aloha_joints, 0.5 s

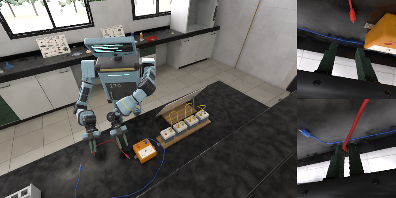R joints 47 22 -36 101 14 -66 -151, 615 -151 81, 80 17 -58, -21 98 1, 10. L joints 114 -1 -127 83 55 -76 -56, 595 48 93, 72 33 -61, -42 91 0, 34. Torso joints 497. Base. Camera 1177 218 956, -78 1 -63, 4 100 -3
[1.983, -0.021, -2.219, 1.451, 0.960, -1.331, -0.985, 0.31, 0.819, 0.389, -0.620, 1.757, 0.248, -1.147, -2.628, 0.09, 0.497, 0.000, 0.000, 0.000]

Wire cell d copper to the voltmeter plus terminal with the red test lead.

[1.755, -0.003, -2.189, 1.276, 0.739, -1.287, -1.025, 0.31, 0.821, 0.389, -0.619, 1.758, 0.250, -1.149, -2.629, 0.00, 0.497, 0.000, 0.000, 0.000]
